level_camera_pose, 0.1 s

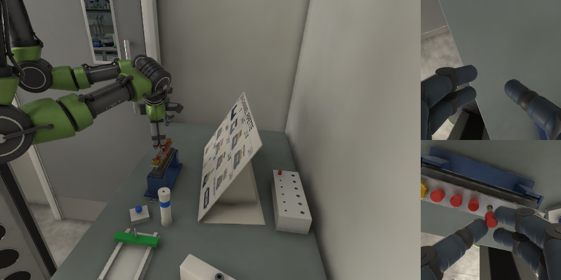R -160 379 676, 2 100 -8, 25 -8 -96, 5, tips 0 -11 145, 12 12 146, -12 9 146. L -196 414 929, 1 99 16, 85 8 -52, 26, tips 0 22 145, 12 -21 147, -12 -21 147. Base. Camera 533, 1 47 88, 100 -2 0
R460595419502600492525492404005t500500500i500500500m500500500 L451603482501599516585508448026t500500500i500500500m500500500 B500500500

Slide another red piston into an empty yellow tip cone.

R460599419502600492525492404002t500501500i500497499 Lm500499500
